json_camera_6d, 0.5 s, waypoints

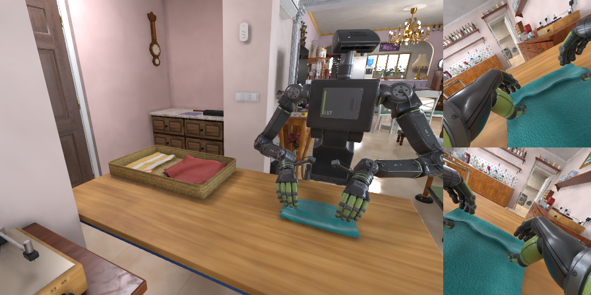R 273 210 824, 6 97 -24, -37 -20 -91, 40, tips 15 19 124, 21 74 125, 4 74 125, -12 75 122, -28 77 109. L 410 231 756, -43 90 1, 45 21 87, 40, tips 15 -19 124, 21 -74 126, 4 -74 125, -12 -75 121, -28 -77 109. Base. Camera 1295, -1 -95 -31
{"right": {"position": [0.273, 0.210, 0.824], "rotation": [0.929, -0.138, -0.343, -0.366, -0.204, -0.908], "gripper": 0.040, "thumb": [0.015, 0.019, 0.124], "index": [0.021, 0.074, 0.125], "middle": [0.004, 0.074, 0.125], "ring": [-0.012, 0.075, 0.122], "little": [-0.028, 0.077, 0.109]}, "left": {"position": [0.410, 0.231, 0.756], "rotation": [-0.784, -0.377, 0.492, 0.447, 0.208, 0.870], "gripper": 0.040, "thumb": [0.015, -0.019, 0.124], "index": [0.021, -0.074, 0.126], "middle": [0.004, -0.074, 0.125], "ring": [-0.012, -0.075, 0.121], "little": [-0.028, -0.077, 0.109]}, "base": [0.000, 0.000, 0.000]}

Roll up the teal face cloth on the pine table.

{"right": {"position": [0.268, 0.218, 0.821], "rotation": [0.915, -0.141, -0.379, -0.385, -0.019, -0.923], "gripper": 0.040, "thumb": [0.015, 0.020, 0.125], "index": [0.021, 0.075, 0.125], "middle": [0.004, 0.074, 0.125], "ring": [-0.012, 0.075, 0.122], "little": [-0.028, 0.077, 0.109]}, "left": {"position": [0.411, 0.238, 0.745], "rotation": [-0.814, -0.390, 0.431, 0.484, -0.046, 0.874], "gripper": 0.040, "thumb": [0.015, -0.019, 0.124], "index": [0.021, -0.074, 0.126], "middle": [0.004, -0.074, 0.125], "ring": [-0.012, -0.075, 0.121], "little": [-0.028, -0.077, 0.109]}, "base": [0.000, 0.000, 0.000]}
